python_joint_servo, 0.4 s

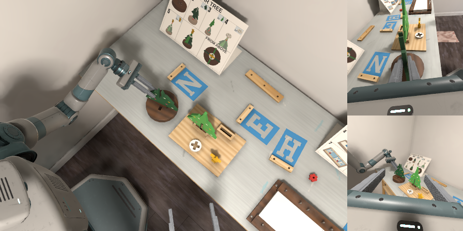R joints -15 44 37 134 -63 62 -38, 425 -298 337, 50 86 -11, 86 -51 -3, 128. L joints 23 20 4 106 69 -94 136, 629 198 138, 34 -74 -57, -91 -42 0, 16. Torso joints 741. Base. Camera 362 -295 1392, 20 26 -94, 78 -62 -1
right.servo_j([-0.255, 0.776, 0.642, 2.341, -1.097, 1.082, -0.664])
right.gripper.move(0.128)
left.servo_j([0.402, 0.356, 0.065, 1.841, 1.206, -1.636, 2.370])
left.gripper.move(0.016)
torso.move(0.741)
base.move(0.000, 0.000, 0.000)

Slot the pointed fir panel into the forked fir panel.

left.servo_j([0.403, 0.362, 0.070, 1.846, 1.213, -1.642, 2.374])
left.gripper.move(0.042)
